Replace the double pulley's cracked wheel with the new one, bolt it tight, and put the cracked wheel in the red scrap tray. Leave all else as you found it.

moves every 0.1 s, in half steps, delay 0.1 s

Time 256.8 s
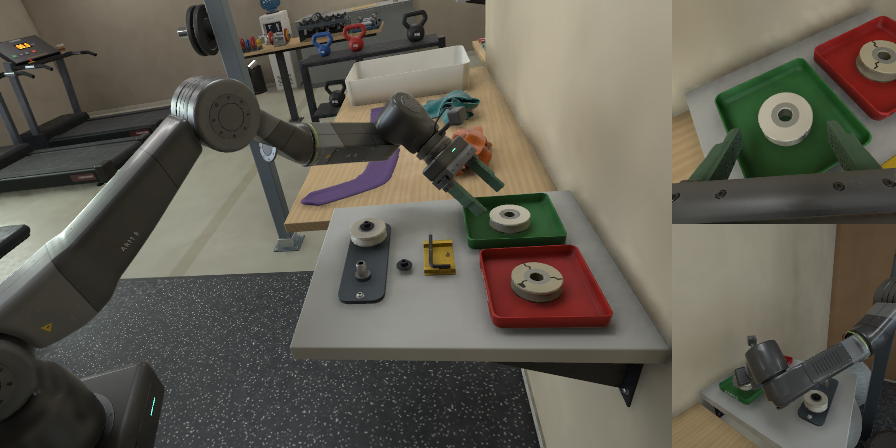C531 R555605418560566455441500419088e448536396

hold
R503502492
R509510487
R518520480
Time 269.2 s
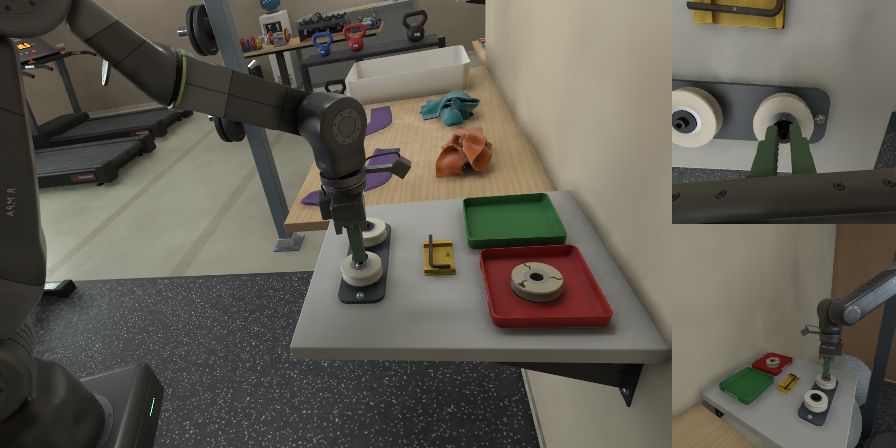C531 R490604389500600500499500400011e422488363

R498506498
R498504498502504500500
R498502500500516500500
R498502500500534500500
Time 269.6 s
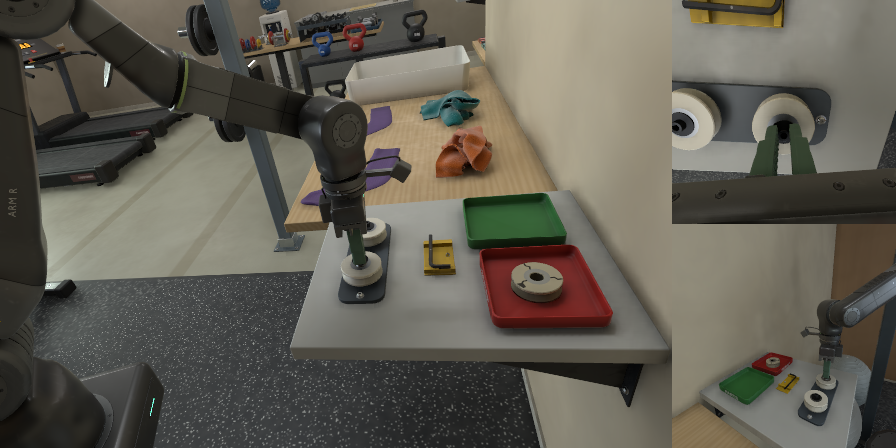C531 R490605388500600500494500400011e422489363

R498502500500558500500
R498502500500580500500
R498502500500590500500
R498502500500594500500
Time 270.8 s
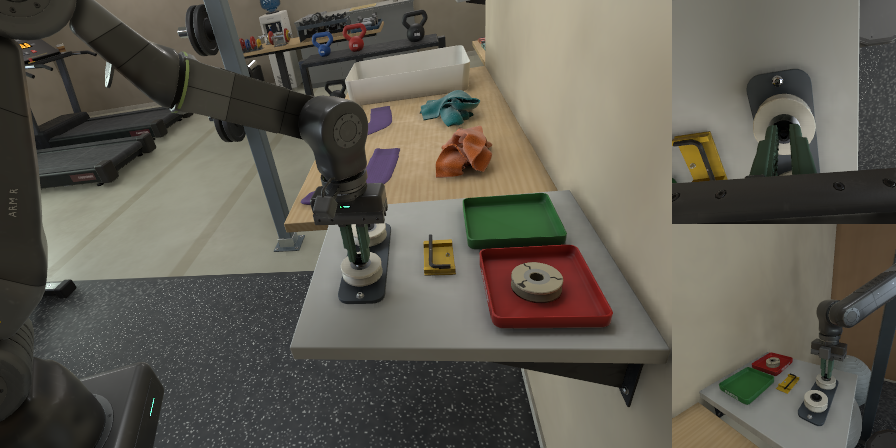C531 R490605388500600500408500540011e422489364

R498502500500594500500
R498502500500596500500
R498502500500596500500
R498502500500594500500
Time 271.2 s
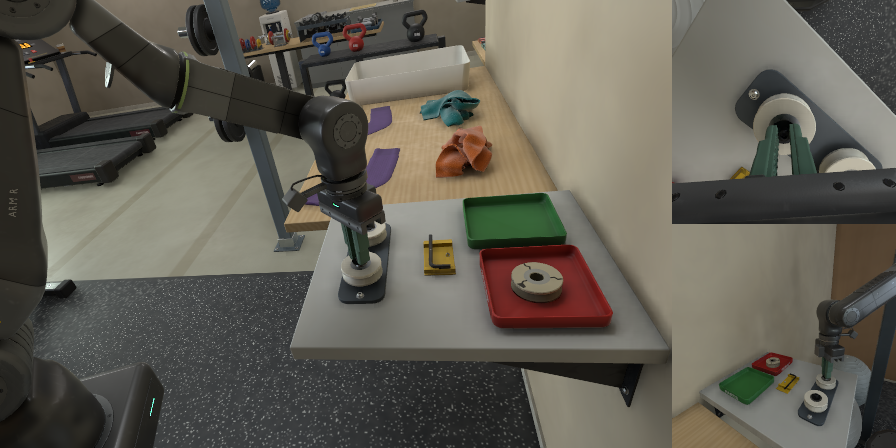C531 R490605388500600500462500593011e422489364

R498502500500594500500
R498502500500596500500
R498502500500596500500
R498502500500594500500
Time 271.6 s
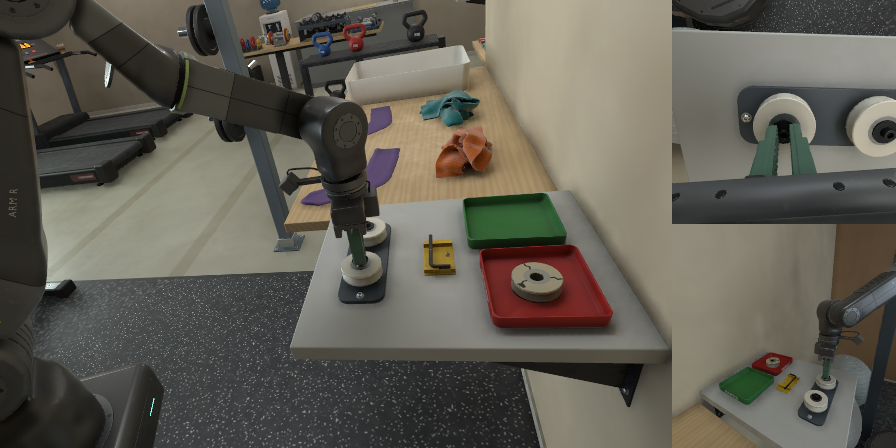C531 R490605388500600500530500595011e422489363

R498502500500592500500
R498502500500586500500
R498498500500562500500
R498496500500538500500
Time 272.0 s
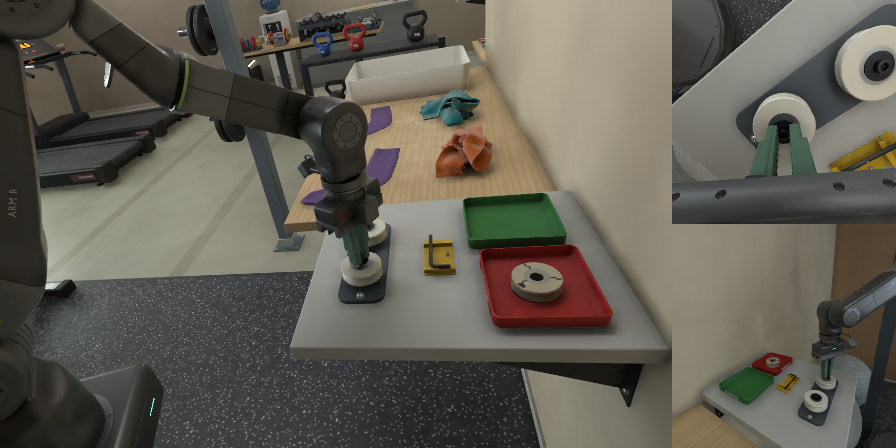C531 R490605388500600500572500569011e422489363

R498496500500518500500
R498494500
hold
hold
R498494500500500500513
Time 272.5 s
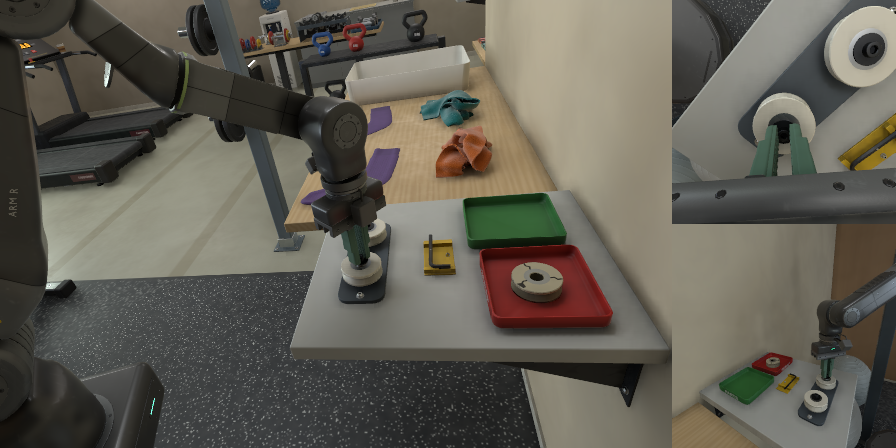C531 R490605388500600500577500563011e422488363

hold
hold
hold
R498496498
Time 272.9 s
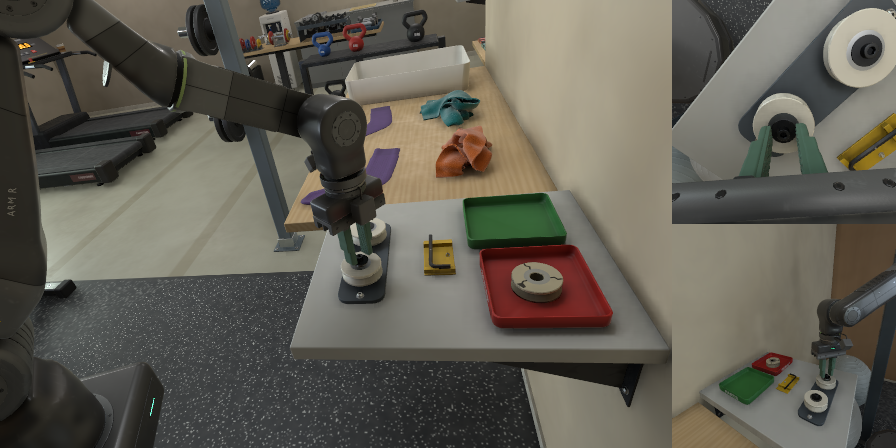C531 R490604389500600500577500563024e422488363

R498488498
R500476498498496500500
R502470498496488500500
R510476501492472497490
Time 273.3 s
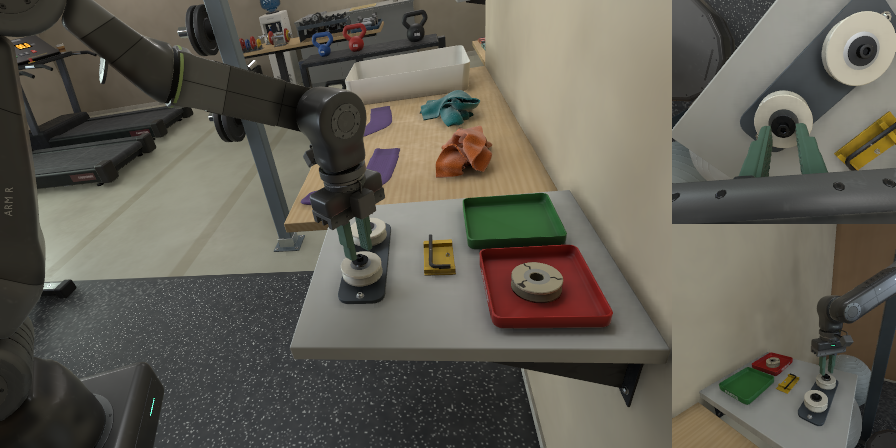C531 R491600389500600499575501566024e420487363

R518488502486452496500
R524500505482438496500
R525504507481432494500
R527504507481430494500
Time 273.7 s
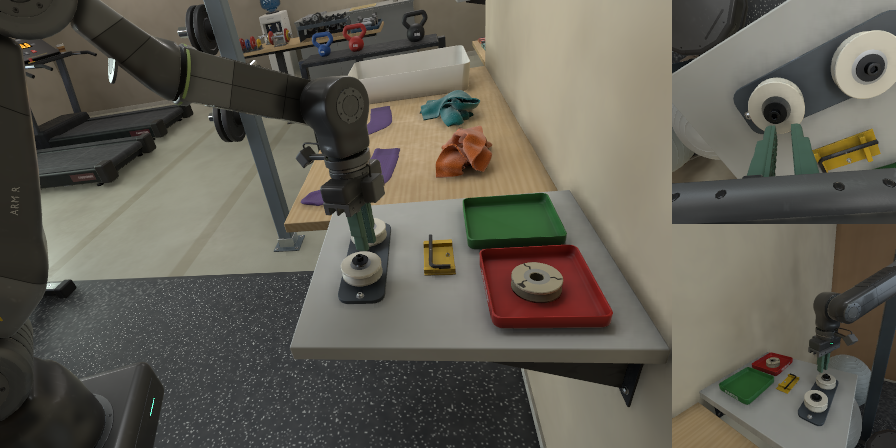C531 R496600390508599487535510593014e422489366

R528504505481430494500
R529506507481430494500
R529506507481430494500
R529508507481432494500
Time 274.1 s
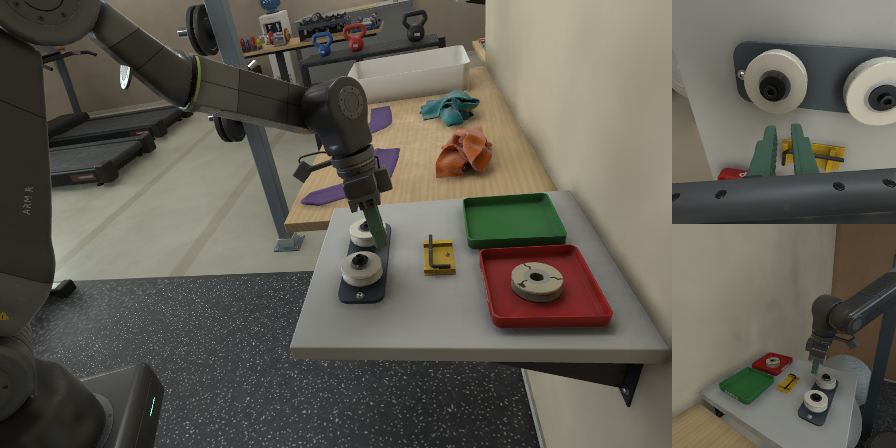C531 R502601392519596480491522597014e423492370

R527508509481432494500
R529508509481430494500
R529508509481430494500
R529510511481430494500
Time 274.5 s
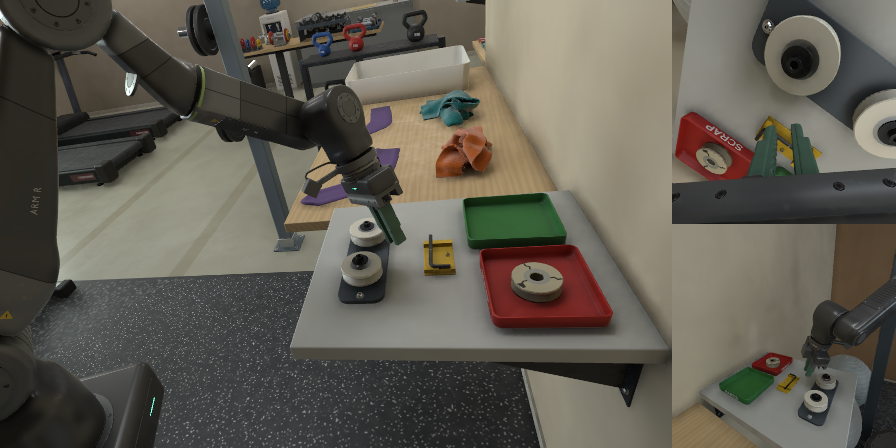C531 R509603394533592480447536576014e424493372

R529512513481430494500
R527512511481430494500
R527512511483432494500
R521510510485442494500
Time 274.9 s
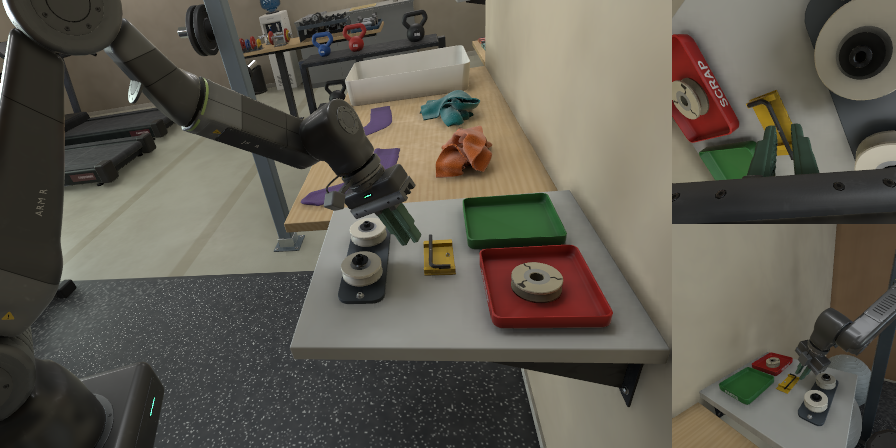C531 R515606397546588487419547534014e426495373

R515506508488460497500
R508502503494476497500
hold
hold
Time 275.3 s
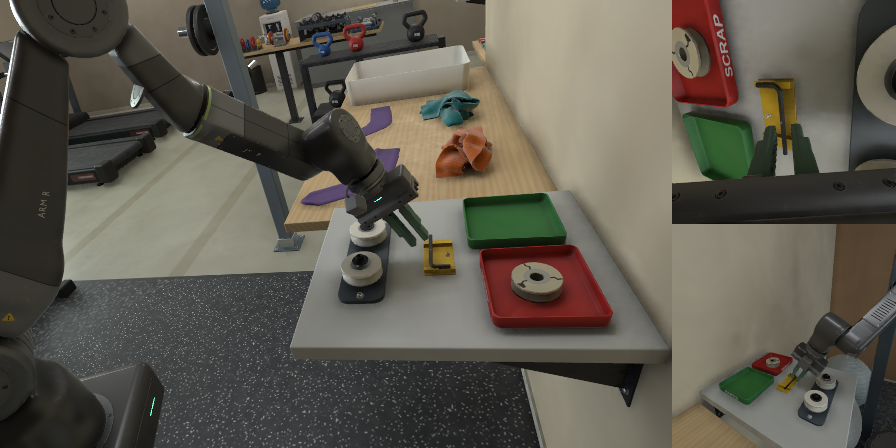C531 R517607398549587492415550514014e428495372

R500498498
hold
R500500498
R502506498500502500500
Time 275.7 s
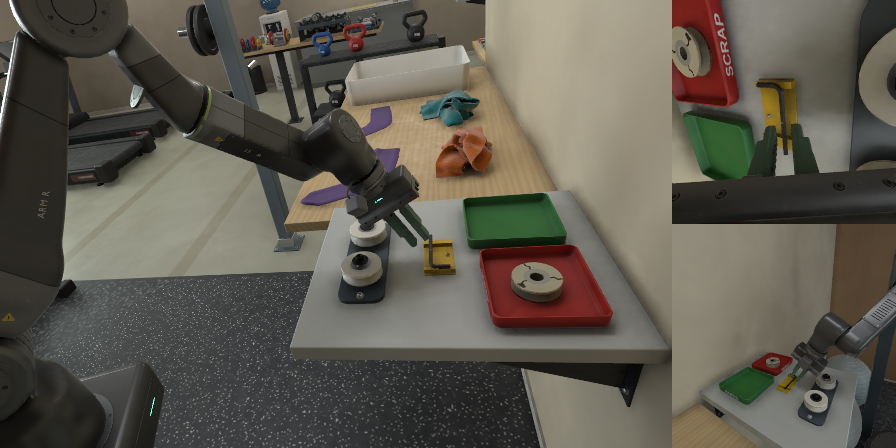C531 R518607398549587492415550514014e428496372

R508512497
R513520495500504500500
R515522496
R512522497
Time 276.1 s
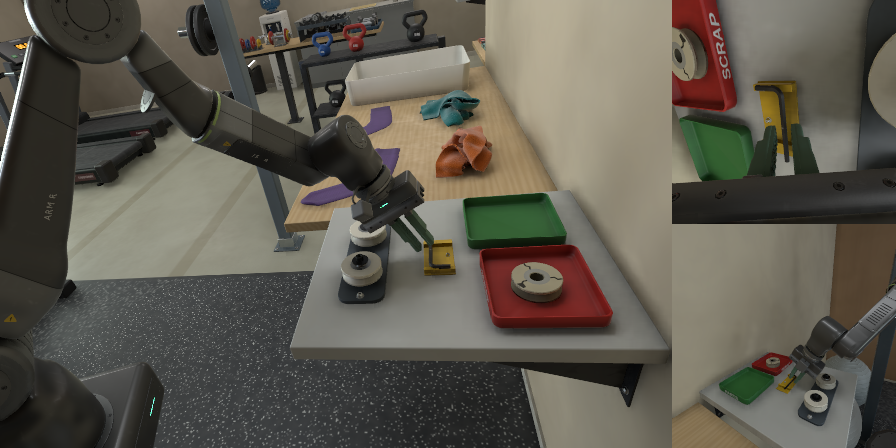C531 R520611398549587491415550516014e431499374

R510518497500500500500
R506512497
R502506496
R500502498
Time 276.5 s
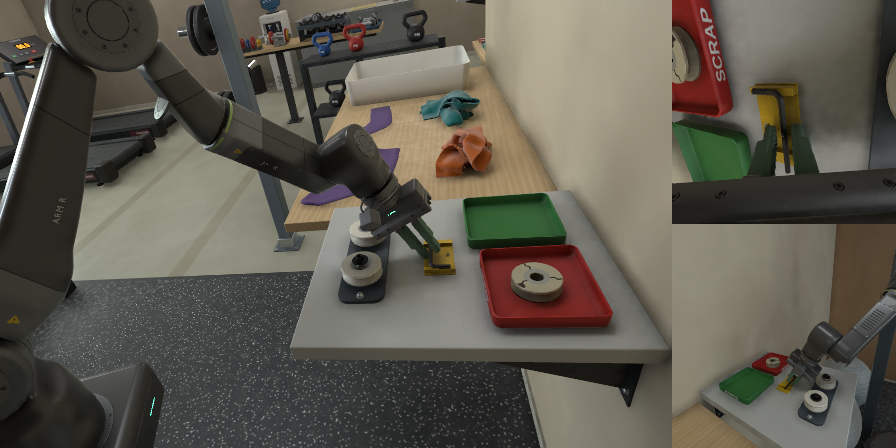C531 R522614397549587491415550516014e433501375

hold
hold
hold
R500502498500500500486
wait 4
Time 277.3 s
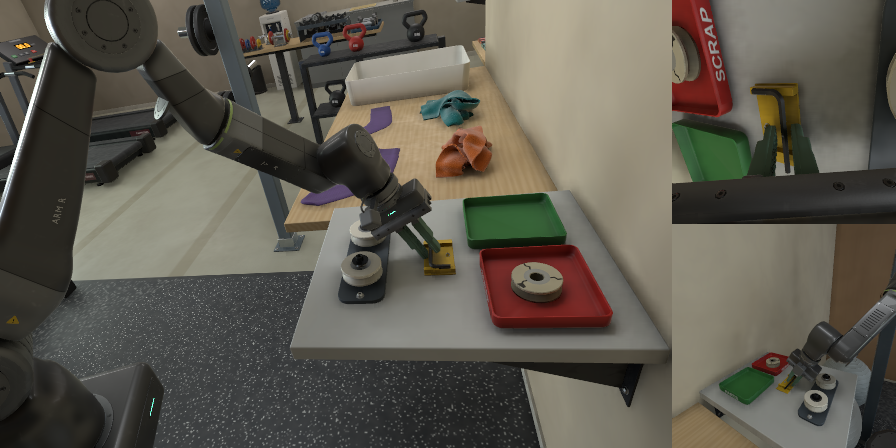C531 R522614397549587491415549516012e433501375

hold
hold
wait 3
R498494498
R498486498
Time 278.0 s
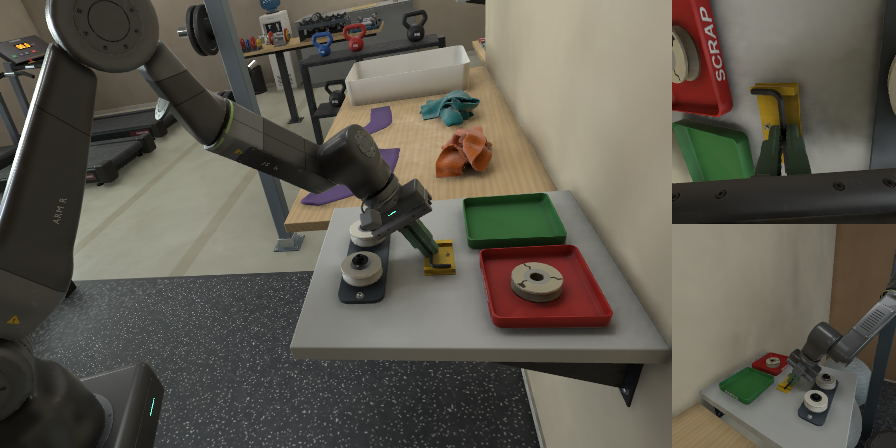C531 R522614397549587491415550516005e433501375

R494472497506504505500
R488462499513510509500
R482456500526518519500
R474456503537524528500
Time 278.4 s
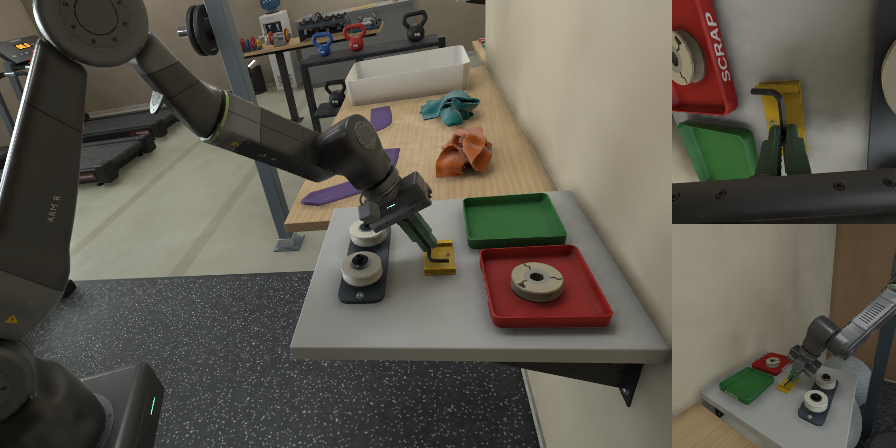C531 R520608397542591496413541527005e430496371

R470456503544528535500
R468456501548532537500
R468456497552532540500
R468458495554532540500
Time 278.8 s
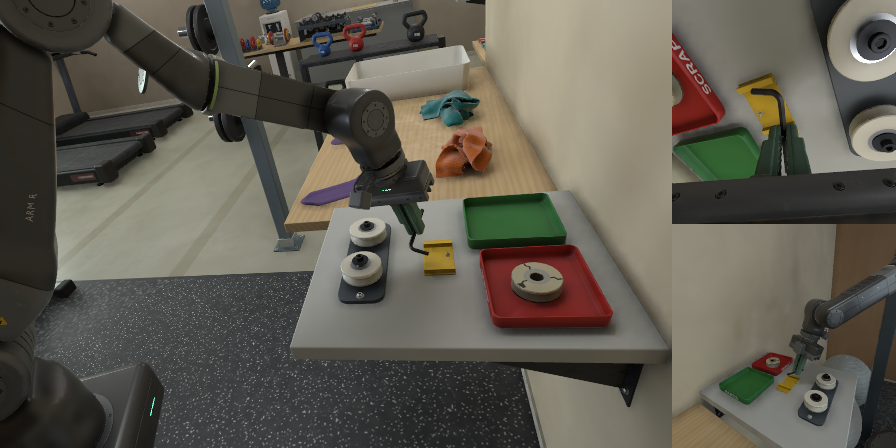C531 R515600398522596519415510552005e428491362

R471462491554534540500
R471468487552534542500
R470476483552532542500
R470482481552532540500
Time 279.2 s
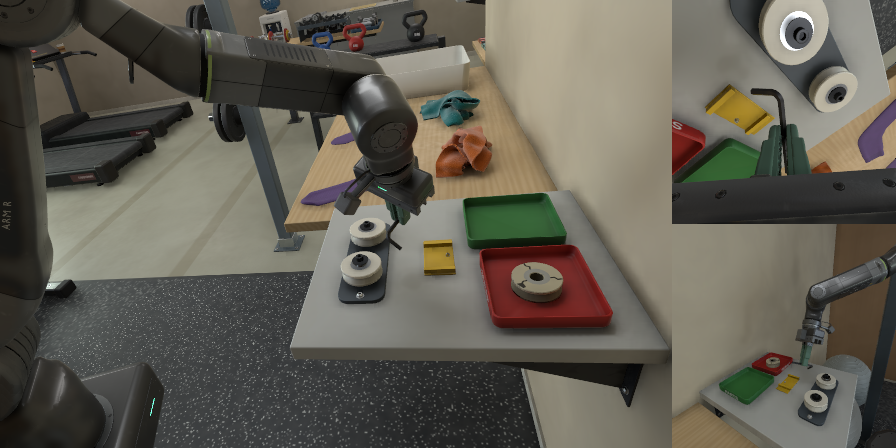C531 R508592396502583556437458566005e430490351

R468488478552534540500
R468492476552534540500
R472500479544528535500
R478506481535522528500
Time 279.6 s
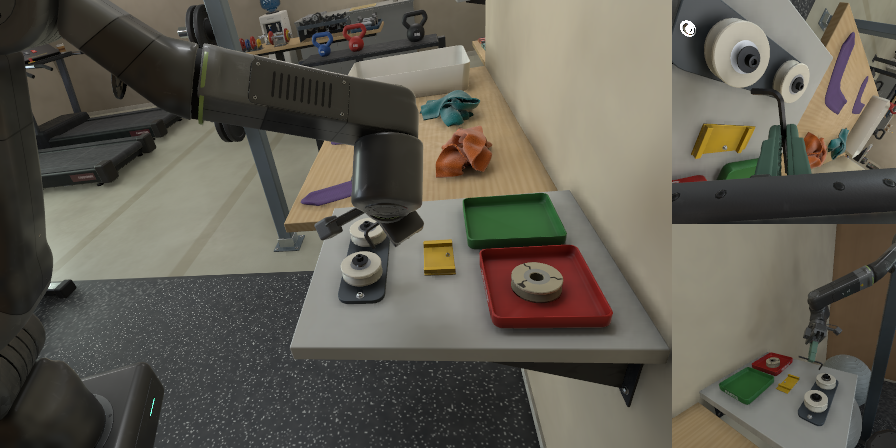C531 R502590392499558582469422555005e434491341

R485508488522514517500
R490508495509506507500
hold
hold
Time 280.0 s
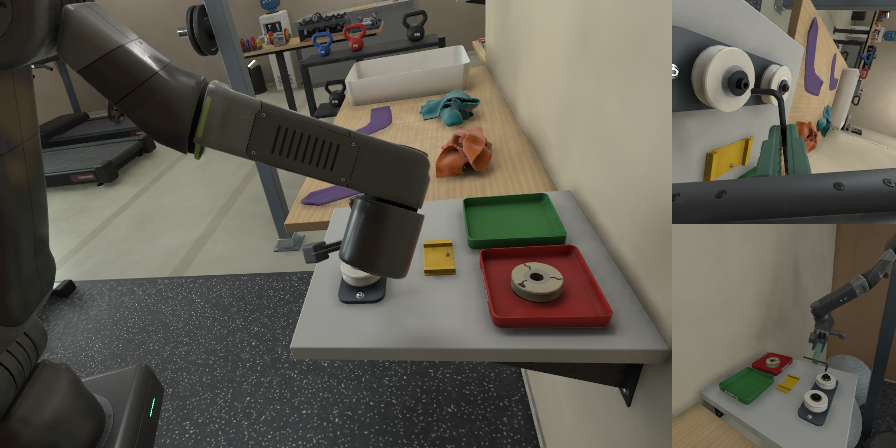C531 R500592390501549587478415548005e437492338

hold
R498506498500504500500
R498510498500508498500
R498512498
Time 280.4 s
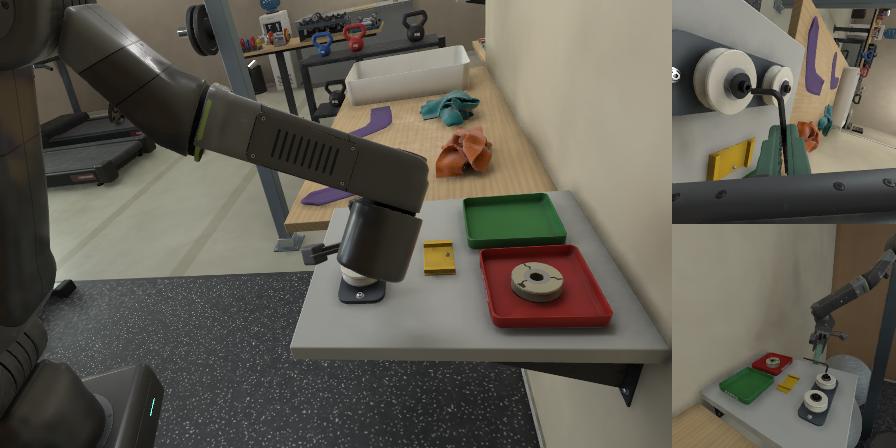C531 R500593390504549587479415549005e437492338

R498510500
R499506506500496500500
R497504508500490502500
R497506506499492506500
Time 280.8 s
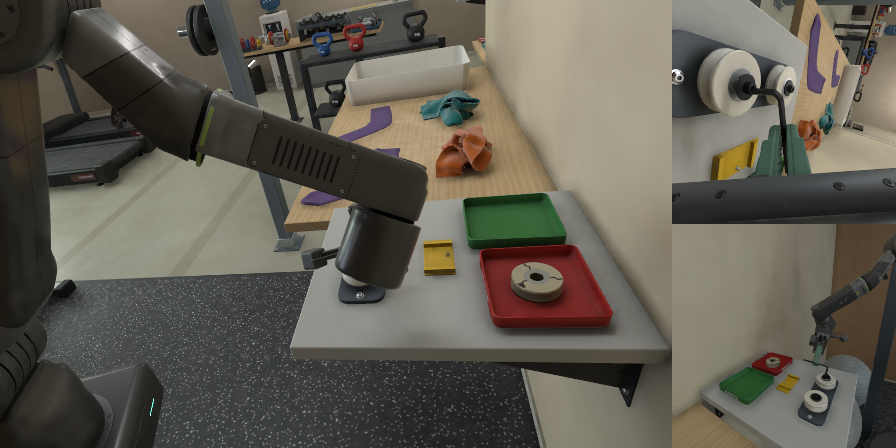C531 R500594391500549587479415548005e438493339

R500508500499500512500
R501510494498514516500
R503510490498526518500
R503508488498532514500
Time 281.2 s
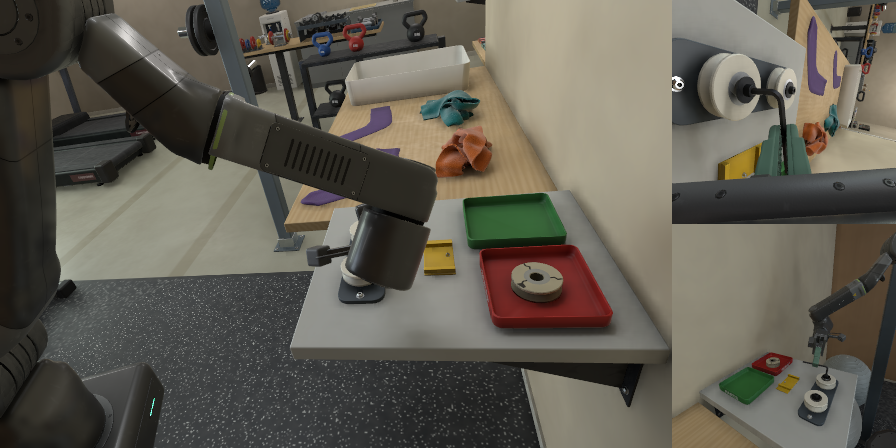C531 R501596390502549587493413549005e439494338

R503506488499530512500
R501504494499512508500
R502504502499492506500
R499502506500484502500
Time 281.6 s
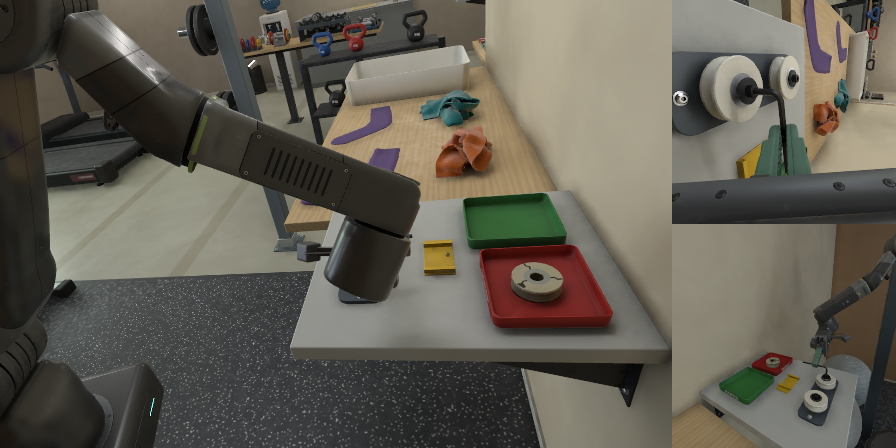C531 R502597389505550587503413550005e439494338

R497500506500484500500
hold
hold
hold
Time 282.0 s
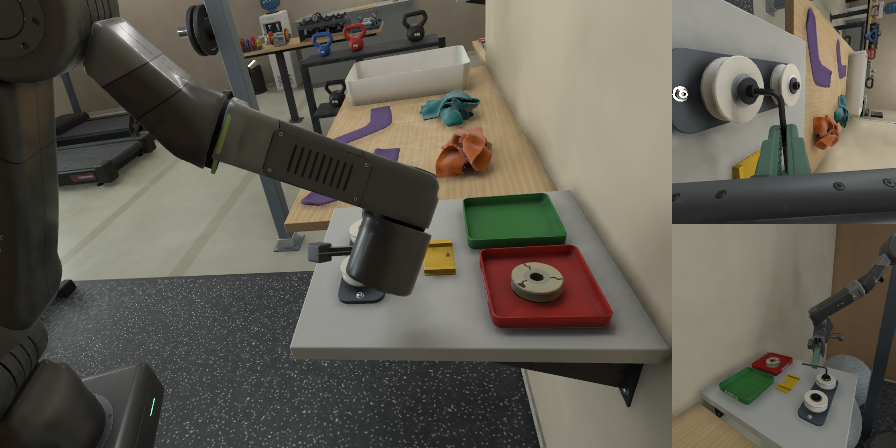C531 R501597390501550587500413550005e440495338

R498500500500500500513
hold
hold
hold
hold
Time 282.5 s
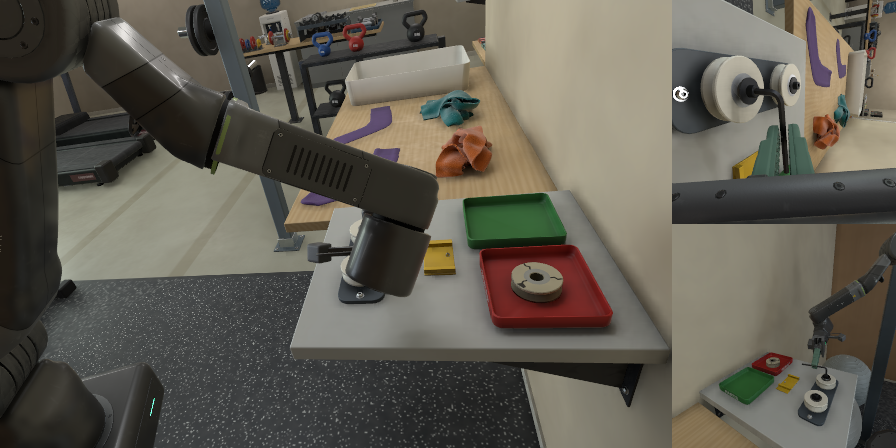C531 R501597390501550587500413550018e441495338

hold
R498496496
R499492490
R498486480498500498500
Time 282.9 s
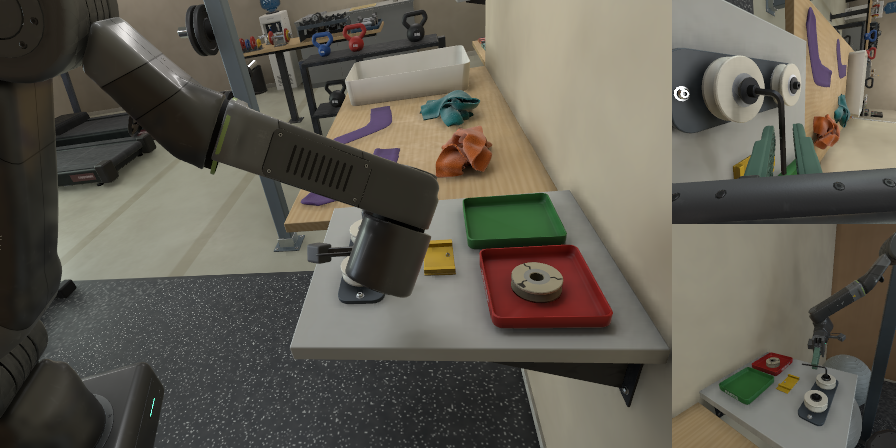C531 R502597388501550587500413550018e440495338

R499480474496500500500
R496478479484500500482
R494480497464502502500
R492482515445504502500
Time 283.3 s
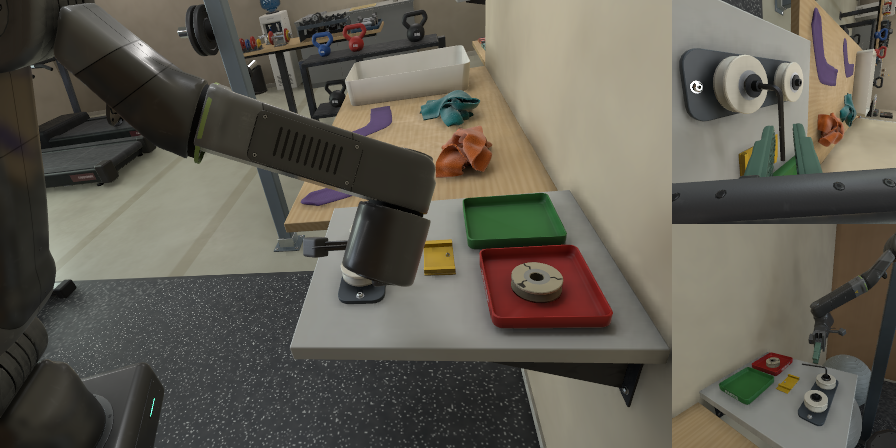C531 R501593385501561579501421561018e434490339

R493486527435504503500
R495490530429504504500
R495496530425506502500
R495502530428506500500
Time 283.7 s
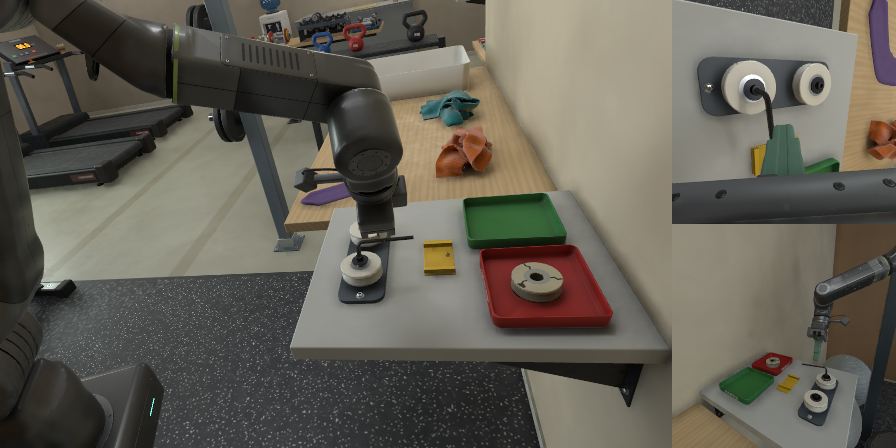C531 R500591390500592540505460592000e423486352

R493510527434506501500
R496522520447504502500
R497532512468502501500
R498534504484502500500
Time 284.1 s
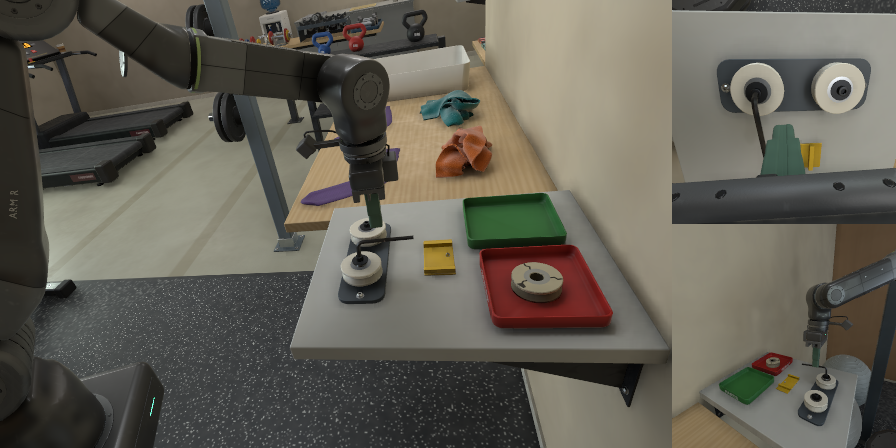C531 R500595395500600503508497600000e425490364

R496526500
R496516498
hold
hold
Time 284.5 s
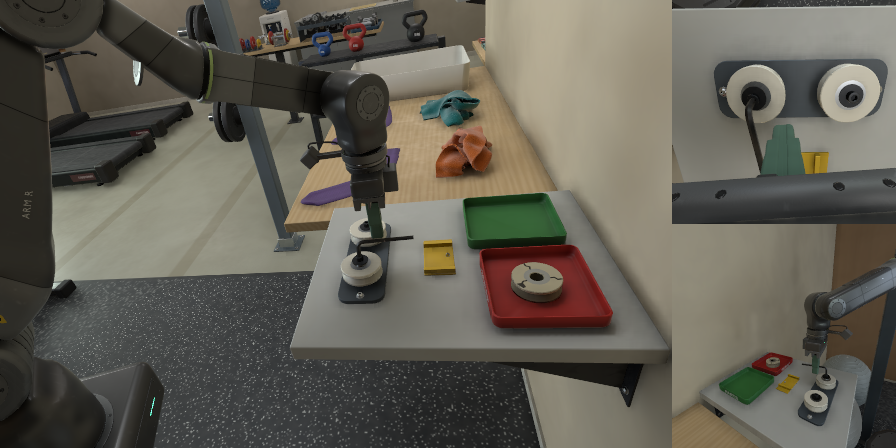C531 R499600395500600500509500600000e426492366

hold
R504498480500494500500
R508498461500490500500
R497500435500484500500
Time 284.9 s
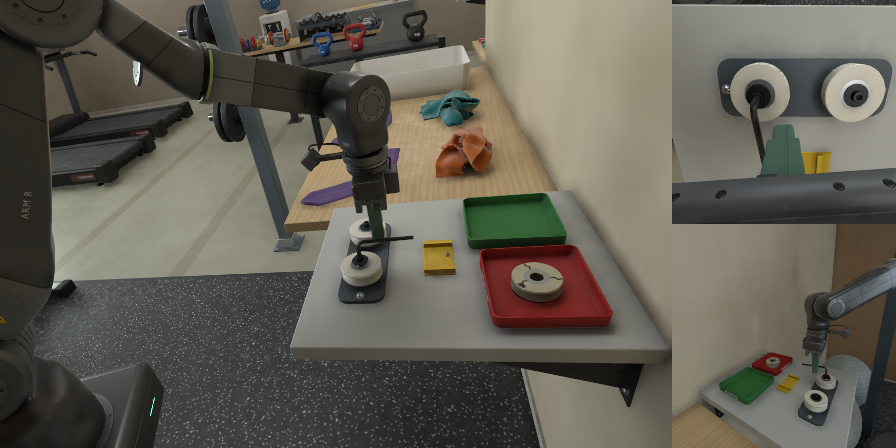C531 R500600390500600500504500600000e426491365

R478500423500476500500
R449498434500474500500
R424498461500474500500
R415498505500474500500
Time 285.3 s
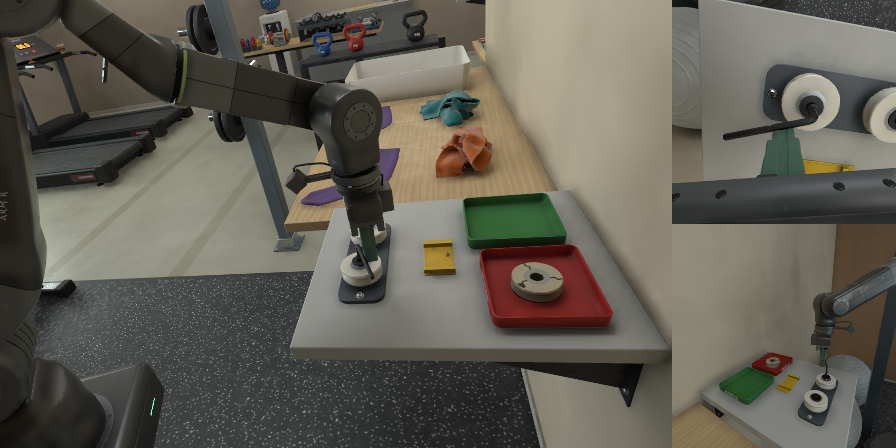C531 R488600379500600500485499599000e420485358

R427498540500472500500
R460500570500472500500
R495500582500474500500
R536500572500474500500
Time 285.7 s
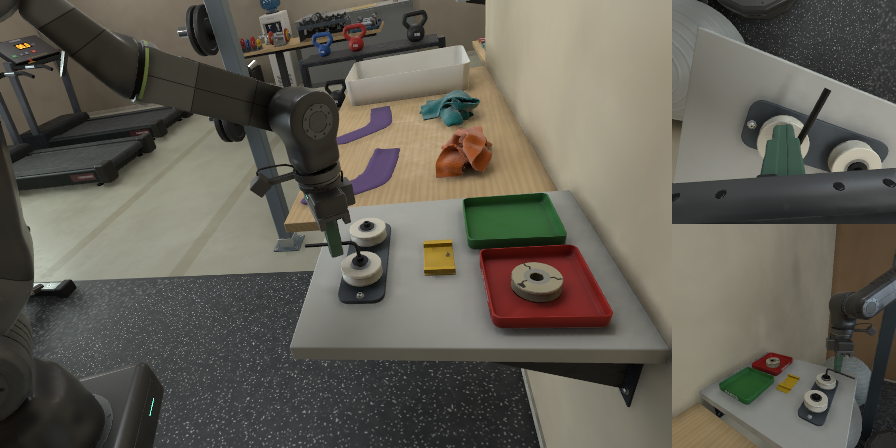C531 R482600392500600500467500595000e415484362

R565500547500474500500
R580500507500474500500
R576498468502474500500
R550498433502474500500
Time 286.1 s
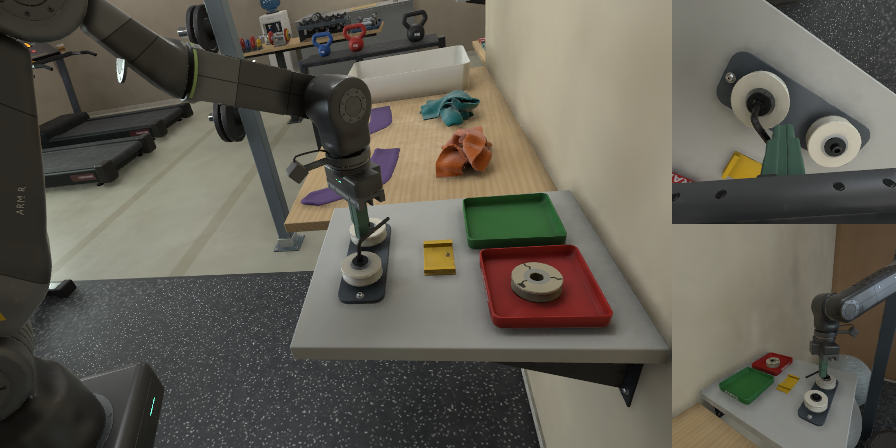C531 R497600395500600500450500586000e425491366

R515498415500474500500
R472498421500472498500
R438498441500472498500
R418498479500474500500
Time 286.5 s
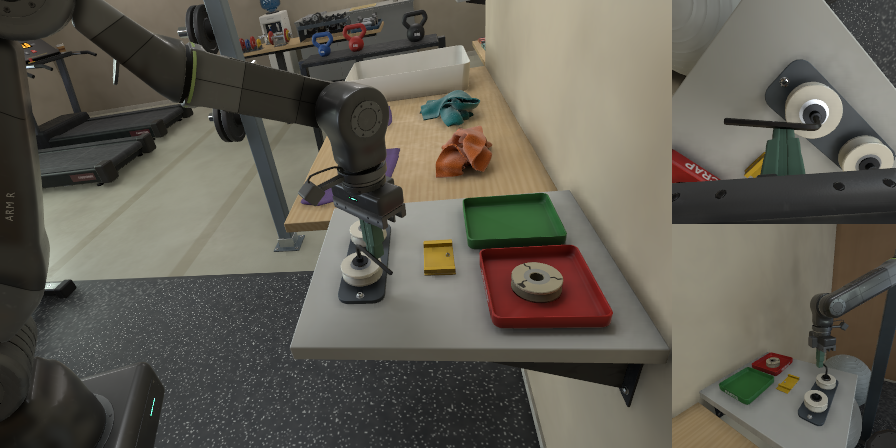C531 R493600380500600501433499574000e422486358

R416498517498474500500
R440500556498474500500
R471500579500474500500
R515500580500474500500
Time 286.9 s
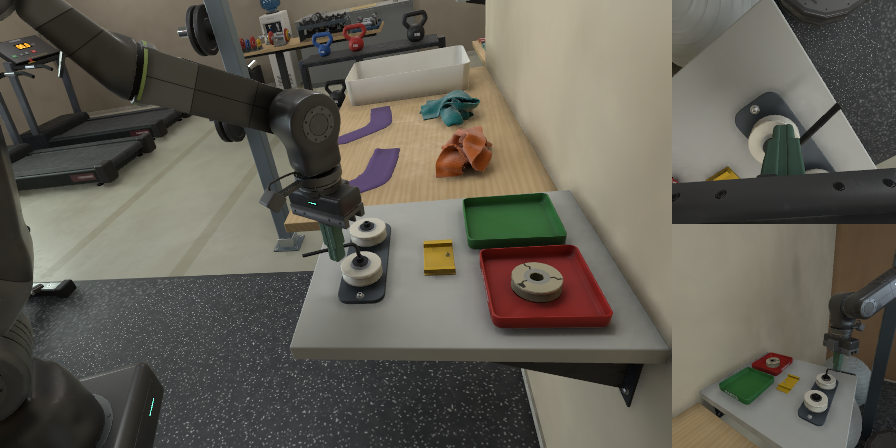C531 R482600392500600500419500558000e414484361

R549500564500472500500
R575500528500474502500
R581500491502474500500
R566498451502474500500
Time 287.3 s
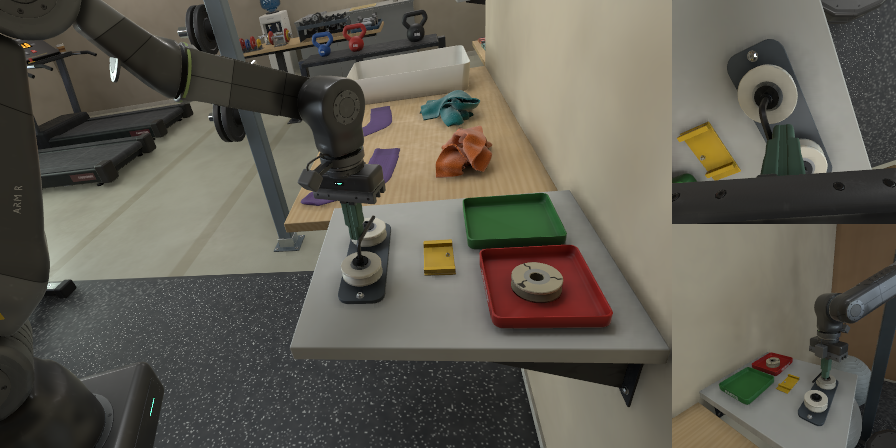C531 R497600395500600500409499540000e424491367

R537498424500474500500
R493498415500474498500
R458498425500472498500
R428498458500472498500
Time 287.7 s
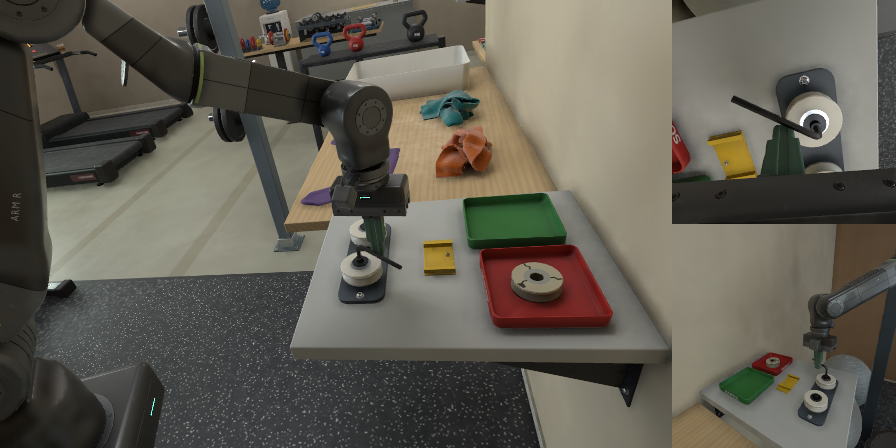C531 R496600381500600500403500524000e423488359

R416500495500474500500
R425500538500474500500
R448498567500474500500
R491500580500474500500
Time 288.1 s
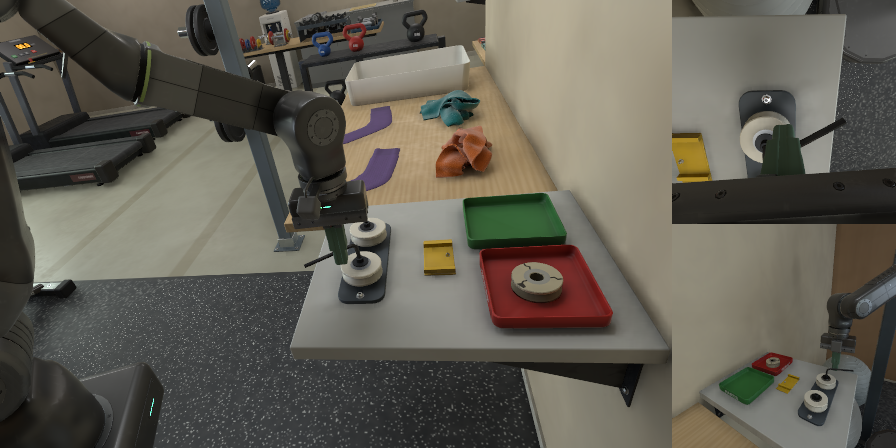C531 R481600389500600500400500502000e414483360

R530498576500474500500
R563500551500474502500
R579500517500472500500
R577500472500472500500
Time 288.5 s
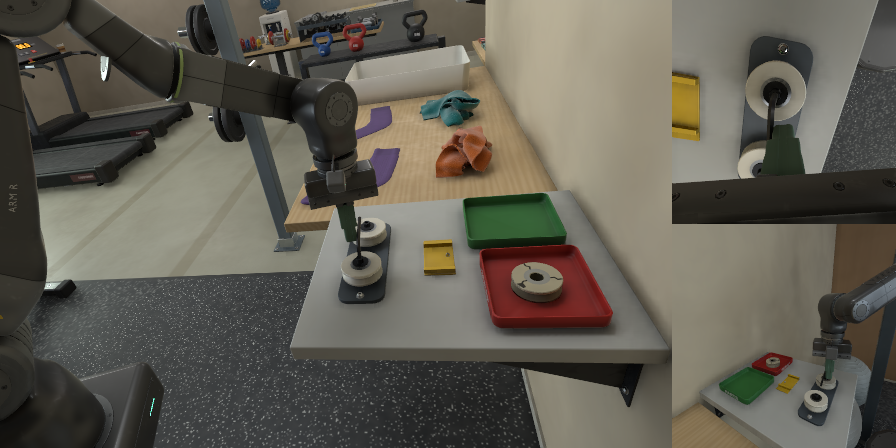C531 R492601398499600500401499484000e422490367

R557498438502474500500
R517498417502474498500
R479498415500474498500
R442498439500474498500
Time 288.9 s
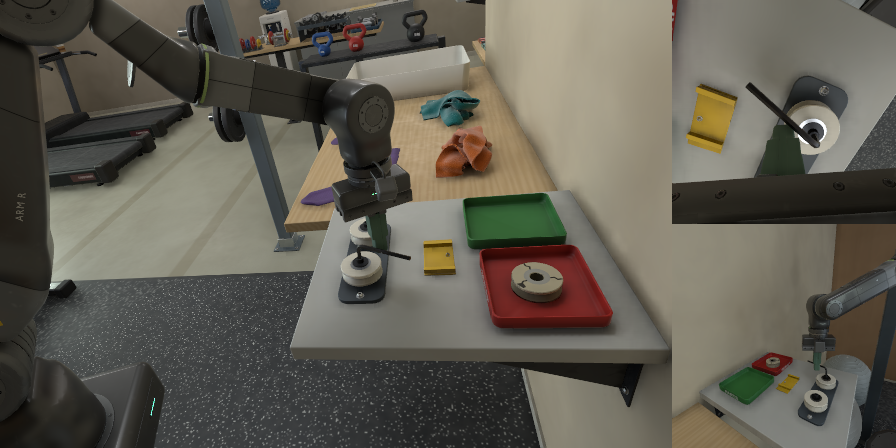C531 R498601383500600501406500465000e425489360

R421498471500474500500
R416498513498472500500
R432500549498472500500
R468500575500474500500
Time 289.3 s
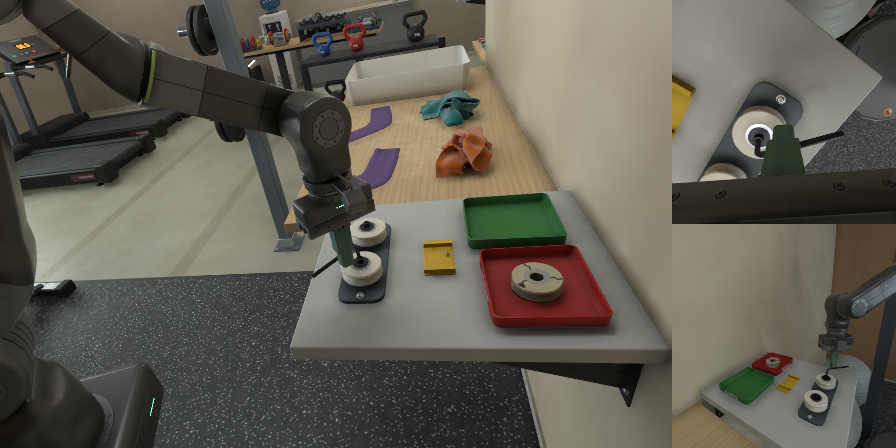C531 R481601386500600500417500445000e415483359

R507500583500474500500
R545500567500474500500
R572500540502476502500
R586500503502482500500
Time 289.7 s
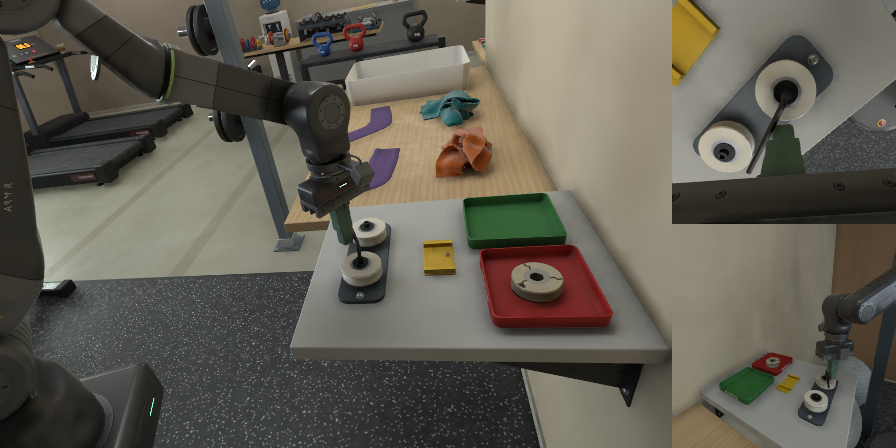C531 R490601398500600500427500432000e421489367

R583500473502490500500
R562498444500496500500
R540498426500498498500
R511496417
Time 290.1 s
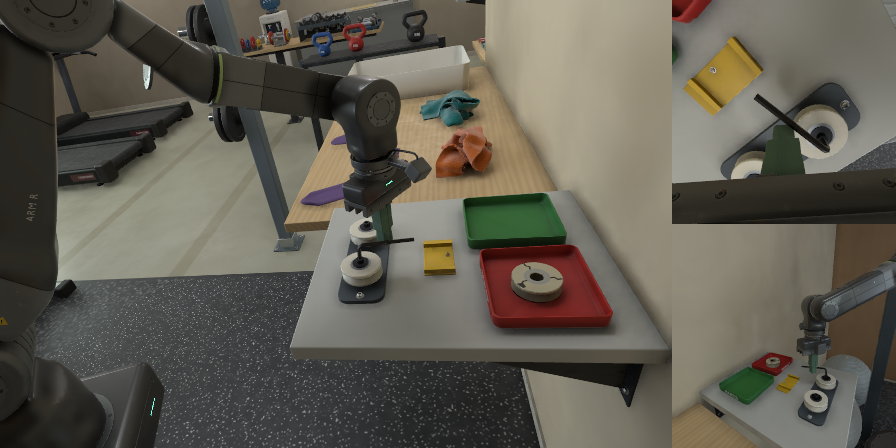C531 R504601388499600500431500428000e429493364

R485498416
R458498425
R442500437
R438498459
